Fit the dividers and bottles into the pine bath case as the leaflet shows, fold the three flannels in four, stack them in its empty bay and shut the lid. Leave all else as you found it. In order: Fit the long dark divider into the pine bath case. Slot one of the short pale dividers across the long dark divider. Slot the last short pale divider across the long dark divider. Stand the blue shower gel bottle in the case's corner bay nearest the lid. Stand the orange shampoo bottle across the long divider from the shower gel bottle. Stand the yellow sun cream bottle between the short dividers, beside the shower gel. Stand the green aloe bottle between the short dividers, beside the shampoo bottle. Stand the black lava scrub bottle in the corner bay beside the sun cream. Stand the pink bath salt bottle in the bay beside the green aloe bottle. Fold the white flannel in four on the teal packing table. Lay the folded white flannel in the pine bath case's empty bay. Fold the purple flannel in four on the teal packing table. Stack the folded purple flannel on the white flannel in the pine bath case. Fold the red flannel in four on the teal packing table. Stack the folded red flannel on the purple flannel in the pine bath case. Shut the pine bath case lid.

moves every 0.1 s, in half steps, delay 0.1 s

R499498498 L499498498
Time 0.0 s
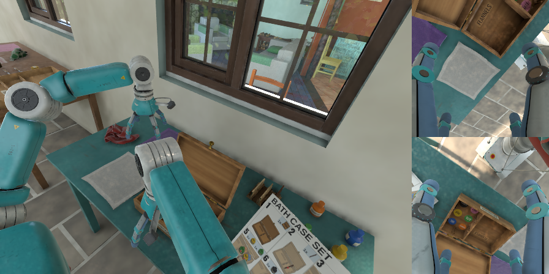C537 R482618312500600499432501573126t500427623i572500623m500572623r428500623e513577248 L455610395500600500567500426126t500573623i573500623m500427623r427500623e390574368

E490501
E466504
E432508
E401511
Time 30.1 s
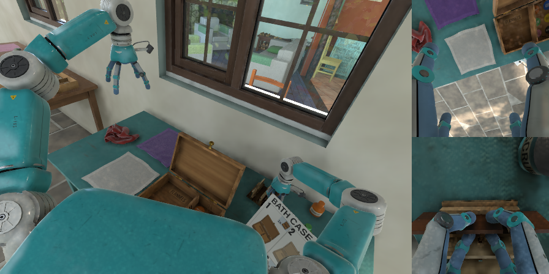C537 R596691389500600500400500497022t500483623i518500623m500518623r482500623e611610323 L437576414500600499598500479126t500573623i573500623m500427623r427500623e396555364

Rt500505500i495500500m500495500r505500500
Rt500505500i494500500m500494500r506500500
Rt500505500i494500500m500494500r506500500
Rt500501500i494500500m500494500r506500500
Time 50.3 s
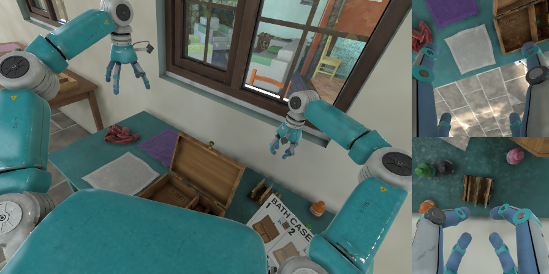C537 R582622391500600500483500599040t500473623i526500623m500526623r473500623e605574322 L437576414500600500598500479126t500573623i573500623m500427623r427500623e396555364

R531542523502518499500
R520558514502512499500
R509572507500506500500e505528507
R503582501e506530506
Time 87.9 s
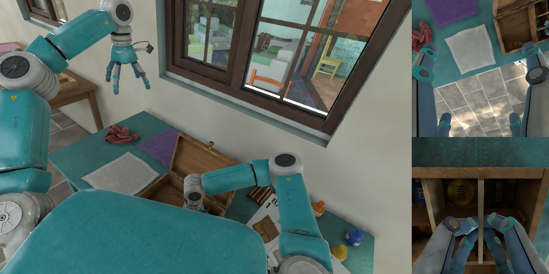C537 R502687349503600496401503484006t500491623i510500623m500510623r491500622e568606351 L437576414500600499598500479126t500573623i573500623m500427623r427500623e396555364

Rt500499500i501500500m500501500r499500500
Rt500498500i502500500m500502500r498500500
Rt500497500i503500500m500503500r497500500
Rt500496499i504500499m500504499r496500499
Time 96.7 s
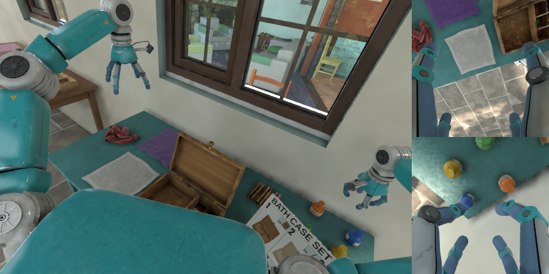C537 R645636351516598508547486587055t500466623i534500623m500534623r466500623e625580276 L437576414500600499598500479126t500573623i573500623m500427623r427500623e396555364

R569528478500470489500
R567534479501472491500
R555548483502478493500
R542562487502486495500e502506506
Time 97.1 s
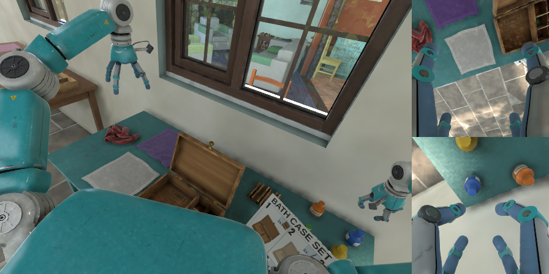C537 R660644347521597512526482595055t500466623i534500623m500534623r466500623e625581272 L437576414500600500598500479126t500573623i573500623m500427623r427500623e396555364

R530576494501492497500
R525582498
R520586495
R518580496
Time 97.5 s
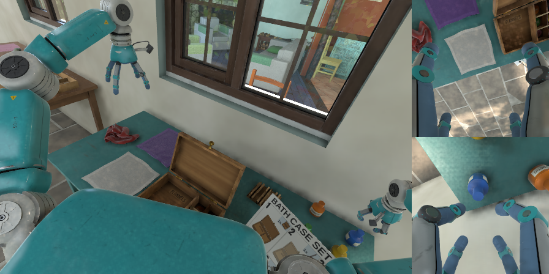C537 R667661345521597514521482596055t500466623i534500623m500534623r466500623e626584275 L437576414500600500598500479126t500573623i573500623m500427623r427500623e396555364

R514566497
R512550498
R508532497
R503518497
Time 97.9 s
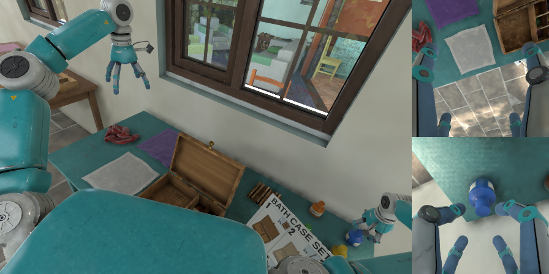C537 R670674345521597514521482596055t500466623i534500623m500534623r466500623e627589280 L437576414500600500598500479126t500573623i573500623m500427623r427500623e396555364

R501506497
hold
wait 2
R500500500
R501502502
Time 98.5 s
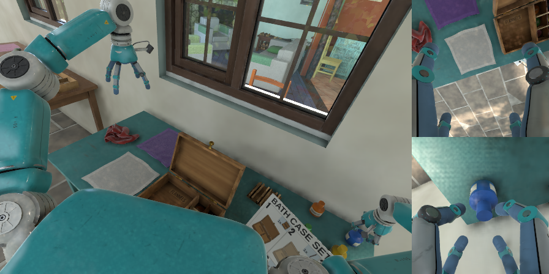C537 R670676345522597514521481596055t500466623i534500623m500534623r466500623e627591281 L437576414500600500598500479126t500573623i573500623m500427623r427500623e396555364

R502510506499500498500
R501516508
R501522508
R502526506500502500500
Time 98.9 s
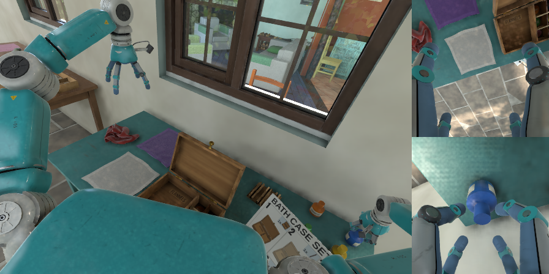C537 R670679347522596514521482596055t500466623i534500623m500534623r466500623e627592283 L437576414500600499598500479126t500573623i573500623m500427623r427500623e396555364

R501526504
R503520501
R500514500
R499508498
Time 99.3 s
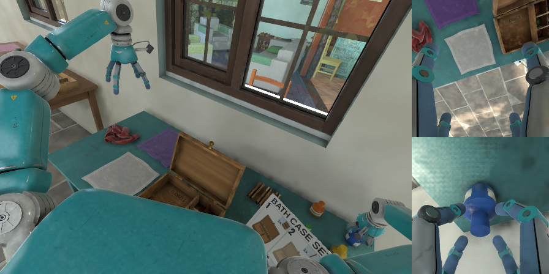C537 R671685347522597513522482596055t500466623i534500623m500534623r466500623e627595286 L437576414500600499598500479126t500573623i573500623m500427623r427500623e396555364

hold
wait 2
Rt500505500i495500500m500495500r504500500
hold
Rt500505500i495500500m500495500r505500500
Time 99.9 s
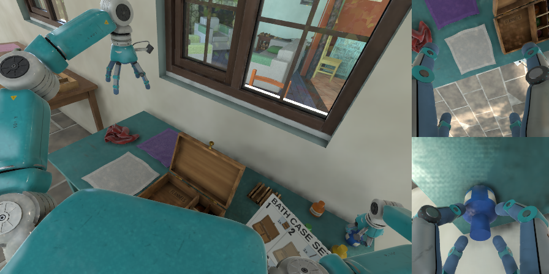C537 R671686347522597513522482596054t500467623i534500623m500534623r466500623e627596287 L437576414500600499598500479126t500573623i573500623m500427623r427500623e396555364

Rt500505500i495500500m500495500r504500500
Rt500505500i495500500m500495500r504500500
Rt500505500i495500500m500495500r504500500
Rt500505500i495500500m500495500r504500500
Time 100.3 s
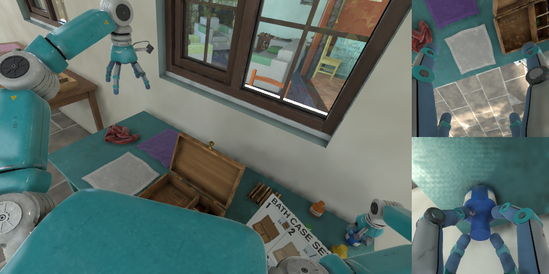C537 R671686347522597513522482596041t500473623i528500623m500527623r472500623e627596287 L437576414500600499598500479126t500573623i573500623m500427623r427500623e396555364

Rt500505500i495500500m500495500r504500500
Rt500505500i495500500m500495500r504500500
Rt500505500i495500500m500495500r504500500
Rt500505500i495500500m500495500r504500500
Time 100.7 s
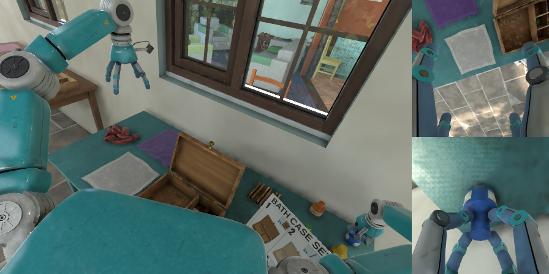C537 R671686347522597513522482596030t500479623i522500623m500522623r476500623e627596287 L437576414500600499598500479126t500573623i573500623m500427623r427500623e396555364

Rt500505500i495500500m500495500r504500500
Rt500500499i499500500m500494500r505500500
Rt500499499m500499499
Rr505500500
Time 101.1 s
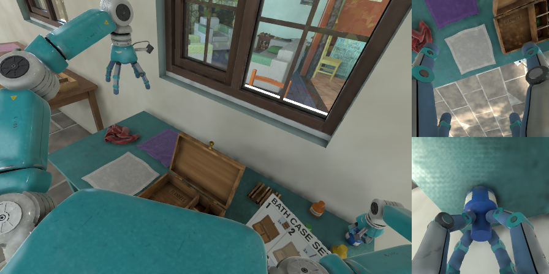C537 R671686347522597513522482596023t500482624i519500624m500518624r480500623e627596287 L437576414500600499598500479126t500573623i573500623m500427623r427500623e396555364

Rr505500500
Ri497500499m500498499r501500500
Rt500506498i490500496m500490496r508500496
Rt500511495i482500491m500483492r515500491
Rt500514493i478500488m500479489r519500488
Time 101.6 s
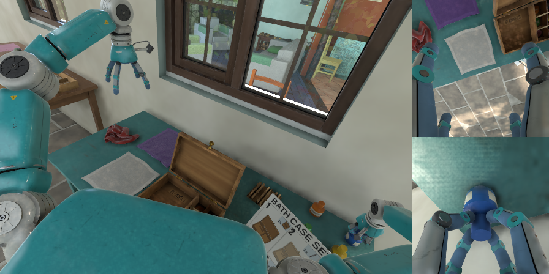C537 R671686347522597513522482596023t500481623i519500624m500518623r483500623e627596287 L437576414500600499598500479126t500573623i573500623m500427623r427500623e396555364

Ri479500489r518500490
Rm500481490r517500491
Rt500512494m500482490
hold
hold
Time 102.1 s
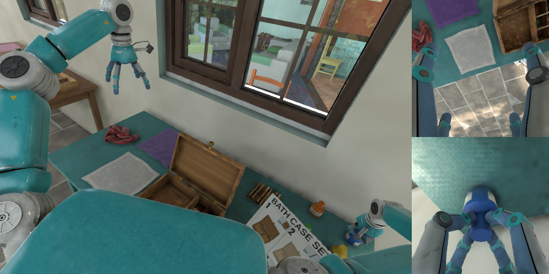C537 R671686347522597513522482596020t500483622i518500623m500516622r485500622e627596287 L437576414500600499598500479126t500573623i573500623m500427623r427500623e396555364

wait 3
R499494498
R499488498
R500480500
R500474500
R499470498
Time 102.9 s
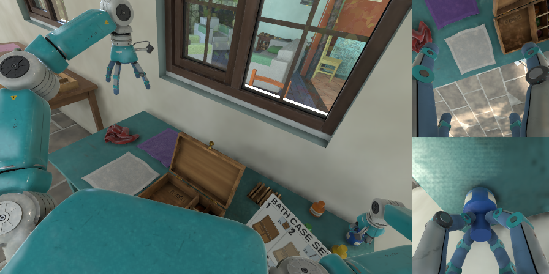C537 R671684347522597513522482596020t500483622i518500623m500516622r485500622e627595286 L437576414500600499598500479126t500573623i573500623m500427623r427500623e396555364

R499470498
R499476498e499488498
R500484500r516499492e499490503
hold
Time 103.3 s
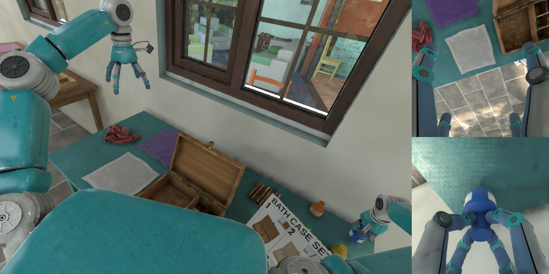C537 R671679347522597513522482596020t500483622i518500623m500516622r485500622e627593285 L437576414500600499598500479126t500573623i573500623m500427623r427500623e396555364

R499496498
hold
hold
R499490498
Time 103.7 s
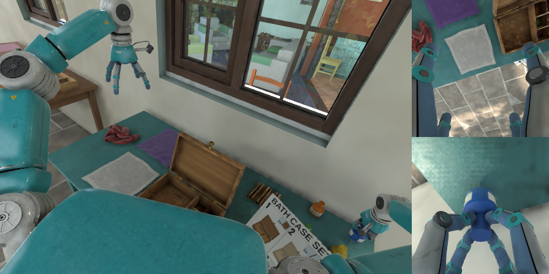C537 R671678347522597513522482596020t500483622i518500623m500516622r485500622e627592285 L437576414500600499598500479126t500573623i573500623m500427623r427500623e396555364

R499480498
R497466497
R493454498
R490438497
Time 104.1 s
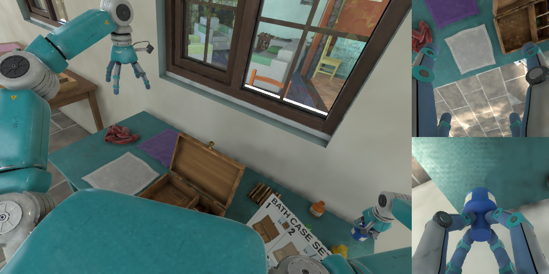C537 R670674347522597513522482596020t500483622i518500623m500516622r485500622e627590283 L437576414500600499598500479126t500573623i573500623m500427623r427500623e396555364

R490424497
R492414496
R490410497
R490410495t500513493i480499489r515499492
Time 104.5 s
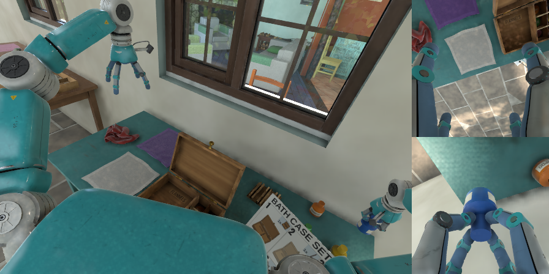C537 R669658347522597514522482596020t500483622i518500623m500516622r485500622e626585278 L437576414500600499598500479126t500573623i573500623m500427623r427500623e396555364

R490408495
R490408497
R489408498i479499489r515499492
R490410495i479499489r515499492
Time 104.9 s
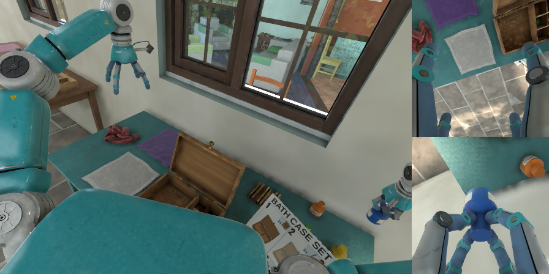C537 R666639347522597514522482596020t500483622i518500623m500516622r485500622e625581273 L437576414500600499598500479126t500573623i573500623m500427623r427500623e396555364

R490410495i479499489m500481490r515499492
R486412496i480499489r515499492
R482418498500498500500i480499489r515499492
R471430497i479499489r515499492
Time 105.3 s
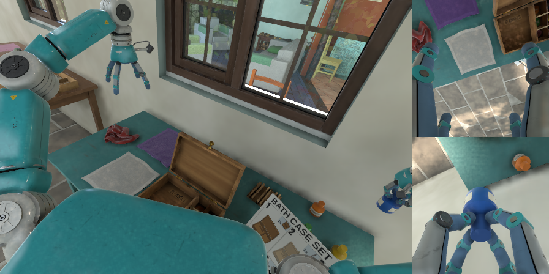C537 R664620346522597514522481596020t500483622i518500623m500516622r485500622e624578272 L437576414500600499598500479126t500573623i573500623m500427623r427500623e396555364

R460444499500496500500i479499489r515499493
R441460502500496500500i479499489r515498493
R427476502500494500500i479498489r515498493
R418488501500492500500i480498489r515498492
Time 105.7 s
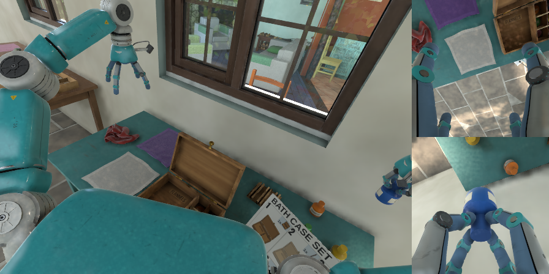C537 R654610347522596514519481596020t500483622i518500623m500516622r485500622e624576271 L437576414500600499598500479126t500573623i573500623m500427623r427500623e396555364

R414494503500492500500i480498489r515498492
R412494503500494500500i480498489r515498492
R410494504500492500500i479498489r515498492
R410496502499492503500i479498489r515498493
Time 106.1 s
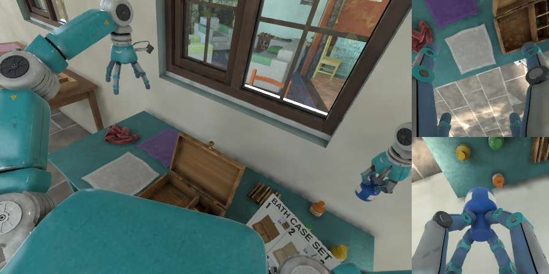C537 R635609348522596516513481597020t500483622i518500623m500516622r485500622e623576269 L437576414500600499598500479126t500573623i573500623m500427623r427500623e396555364

R410496502499492503500i479498489r515498493e496488508
R410494504500492500500i480498489r515498493
R410494504500492500500i480498489r515498492
R412496503500492500500i480498489r515498492
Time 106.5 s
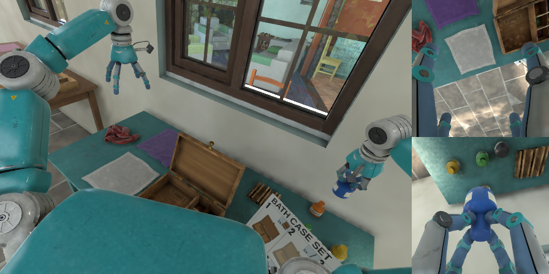C537 R616609349521596516507482598020t500483622i518500623m500516622r485500623e623574270 L437576414500600499598500479126t500573623i573500623m500427623r427500623e396555364

R410496504501492502500i480498489r515498492
R410496502501492502500i479498489r515498492
R410494502501492502500i479498489r515498492
R412494503500492500500i479498489r515498492e487478543
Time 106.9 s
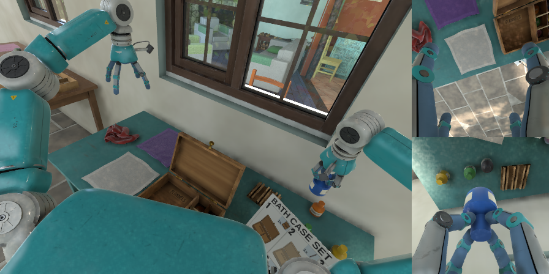C537 R597609350520596518502481598020t500483622i518500623m500516622r485500623e622572277 L437576414500600499598500479126t500573623i573500623m500427623r427500623e396555364

R412496503498492501500i479498489r515498492
R410496504500492500500i479498489r515498492
R410494504501492502500i479498489r515498492
R410494502501492502500i479498489r515498492
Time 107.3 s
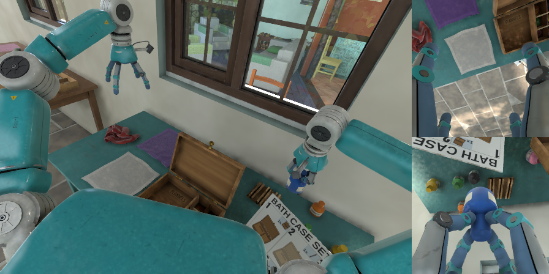C537 R578608351519596519496481598020t500483622i518500623m500516622r485500623e619567287 L437576414500600499598500479126t500573623i573500623m500427623r427500623e396555364

R411494501500492500500i479498489r515498493
R412496503500492500500i479498489r515498493e462470560
R410496504498492501500i479498489r514498493e455468560
R412496503500492500500i480498489r515498492
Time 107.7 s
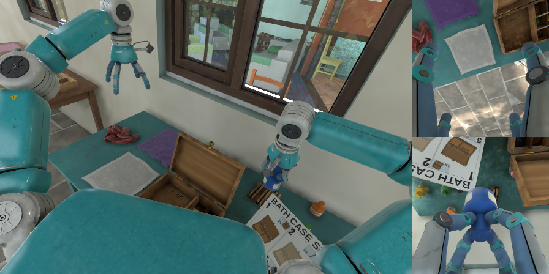C537 R559608352518596520490482598020t500483622i518500623m500516622r485500623e612561300 L437576414500600500598500479126t500573623i573500623m500427623r427500623e396555364

R414500503501494502500i480498489r515498492
R419508505501494502500i480498489r515498492
R427518509500494500500i479498489r514497493
R439534513500496500500i479498489m500481489r514497493
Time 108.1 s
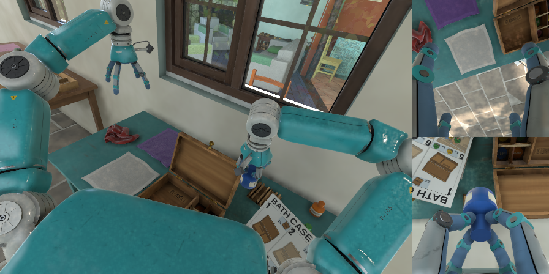C537 R541609353516597520486482597020t500483622i518500623m500516622r485500623e601557313 L437576414500600500598500479126t500573623i573500623m500427623r427500623e396555364

R450550515i479497489r514497493
R460564518501498502500i480497489r514497493
R465570521i480497489r514497493e467524545
R467574522i480497489r514497493e467528545
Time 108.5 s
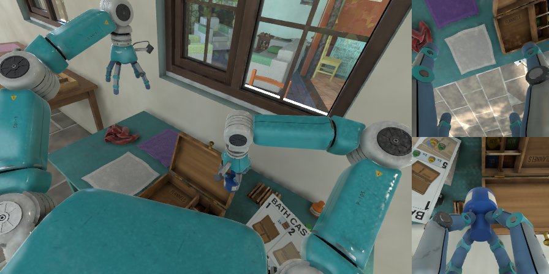C537 R531621357516597521484482597020t500483622i518500623m500515622r485500623e592559325 L437576414500600500598500479126t500573623i573500623m500427623r427500623e396555364

R469574521500500500500i479497489r514497493e465534546
R472578518i479497489r514497493e469540545
R476578515i480497489r514497493e472542542
R482580510i480497489r514497493e477544536
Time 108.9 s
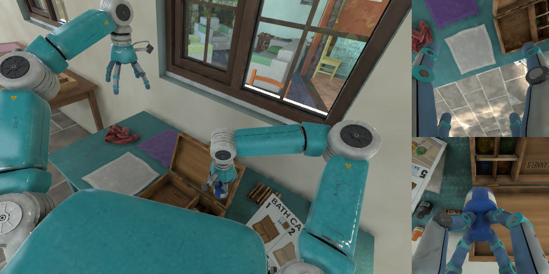C537 R524639362516597520484482597020t500483622i518500623m500515622r485500623e585566335 L437576414500600499598500479126t500573623i573500623m500427623r427500623e396555364

R489582506i480497489r514497493
R494580502i479497489r514497493
R497572499i479497489r514497493
R499560498i479497489r514497493
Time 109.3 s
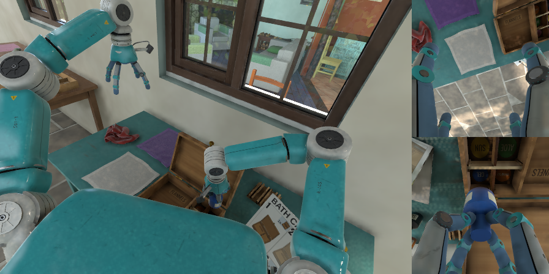C537 R522657363516597521484482597020t500483622i518500623m500515622r485500623e581576342 L437576414500600499598500479126t500573623i573500623m500427623r427500623e396555364

R499548498i480497489r514497493
R499530498i480497489r514497493
R499516498i479497489r514497493
R499506498i479497489r514497493
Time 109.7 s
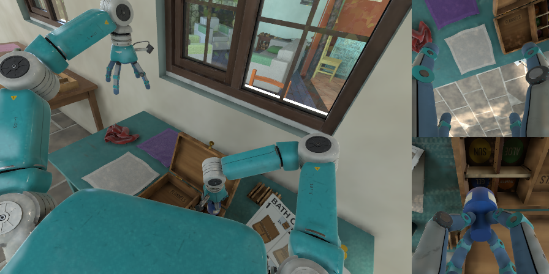C537 R522666363516597521484482597020t500483622i518500623m500515622r485500623e579583345 L437576414500600499598500479126t500573623i573500623m500427623r427500623e396555364

Ri479497489r514497493
Ri479497489r514497493
Ri479497489r514497493
Ri479497489r514497493
Rt500514493i479497489r514497493
R499500498i479497489r514497493
R499504498i479497489r514497493
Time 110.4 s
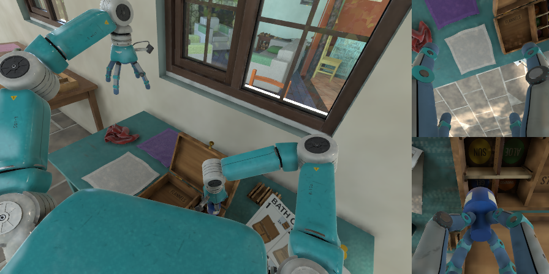C537 R522667363516597521484482597020t500483622i518500623m500515622r485500623e579584345 L437576414500600499598500479126t500573623i573500623m500427623r427500623e396555364

R499508498i479497489r514497493
R499508498i479497489r514497493
R499508498i479497489r514497493
R499508496i479497489r514497493
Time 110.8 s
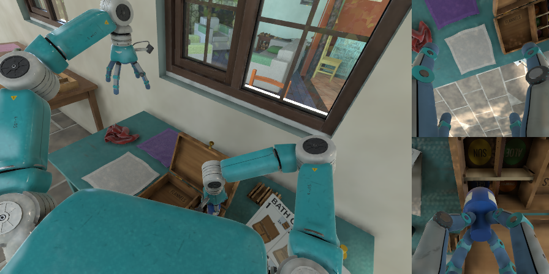C537 R522669363516597521484482597020t500483622i518500623m500515622r485500623e579586345 L437576414500600499598500479126t500573623i573500623m500427623r427500623e396555364

R499508496i479497489r514497493
R499508498i479497489r514496494
R499508498i479497489r514496494
R499508498i479497489r514496493
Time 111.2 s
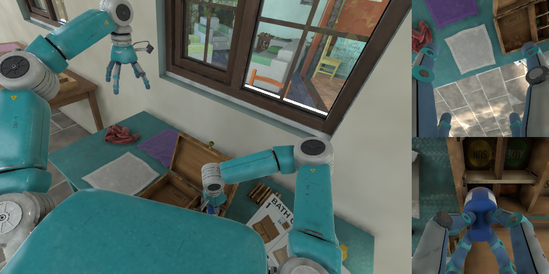C537 R522672363516597521484482597020t500483622i518500623m500515622r485500623e579587346 L437576414500600499598500479126t500573623i573500623m500427623r427500623e396555364

R499508498i480497489r514496493e494500502
R499508498i480497489r514496493
R499508498i479497489r514496493
R499508498i479497489m500482490r514496493
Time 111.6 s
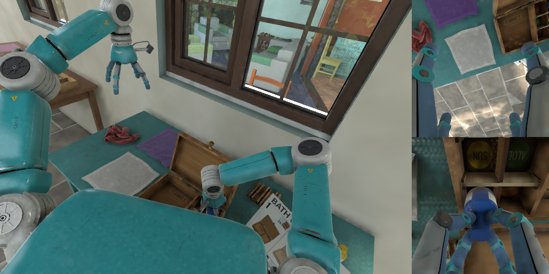C537 R522674363516596521484482597020t500483622i518500623m500515622r485500623e578588346 L437576414500600499598500479126t500573623i573500623m500427623r427500623e397556364

R501508497i479496489r514496493
R499508498i480496489r514496493
R499508498i480496489r514496493
R500508500t500514492i480496489r514496493
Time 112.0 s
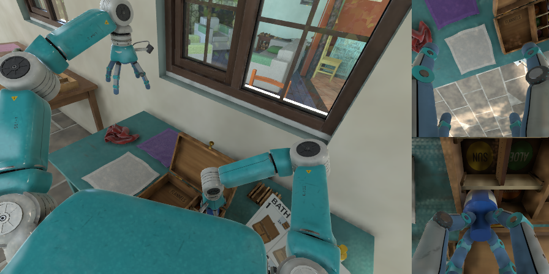C537 R522677363516597521484482597020t500483622i518500623m500516622r485500623e577590347 L437576414500600500598500479126t500573623i573500623m500427623r427500623e397556364

R499508498i479496489r514496493
R499508498i479496489r514496493
R499508498i479496489r514496493
R499508498i479496489r514496493
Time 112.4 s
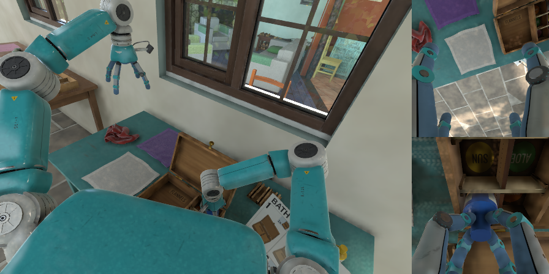C537 R522679363516597521484482597020t500483622i518500623m500516622r485500623e577592347 L437576414500600499598500479126t500573623i573500623m500427623r427500623e397556364

R501508497i479496489r514496493
R501508497i479496489r514496493
R499508498i479496489r514496493
R499508498i479496489r514496493
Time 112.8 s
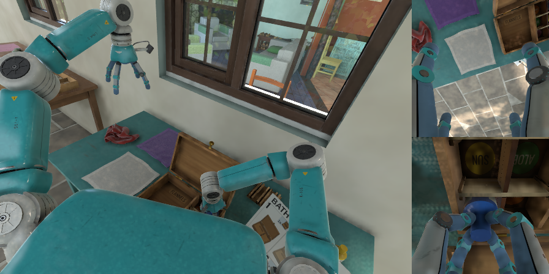C537 R522682363516597521484482597020t500483622i518500623m500516622r485500623e577594347 L437576414500600499598500479126t500573623i573500623m500427623r427500623e397556364

R499508498i480496489r514496493
R499510498i480496489r514496493
R499510498i479496489r514496493
R499496498t500513493i480496489r514496493
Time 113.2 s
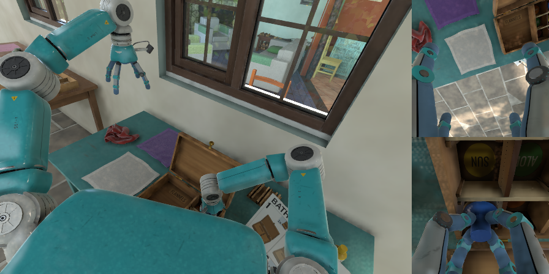C537 R522684363516596521484481597020t500483622i518500623m500516622r484500623e576596348 L437576414500600499598500479126t500573623i573500623m500427623r427500623e397556364

Ri480496489r515496492
Ri480496489r514496493
Ri480496489r514496493
Ri480496489r514496493
Ri480496489r514496493
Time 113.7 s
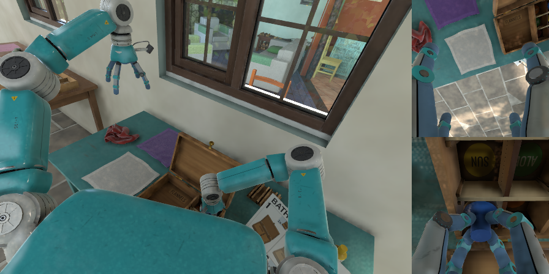C537 R522684363516597521484482597020t500483622i518500623m500516622r485500623e576596348 L437576414500600499598500479126t500573623i573500623m500427623r427500623e397556364

Rt500512494i482498491m500483491r513497494
Rt500506498i491498497m500492497r506498498
Rt500499500i501500500m500501500r499500500
Rt500498500i502500500m500502500r498500500
Rt500497500i503500500m500503500r497500500
Rt500497500i503500500m500503500r496500500
Rt500492500i507500500m500509500r490500500
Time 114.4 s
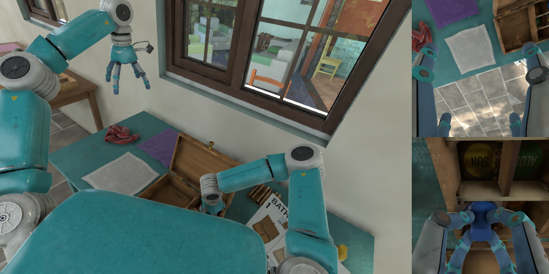C537 R522684363516597521484482597026t500480623i521500623m500519623r482500623e576596348 L437576414500600499598500479126t500573623i573500623m500427623r427500623e397556364

Rt500494500
Rt500495500
Ri503500500
Rm500502500
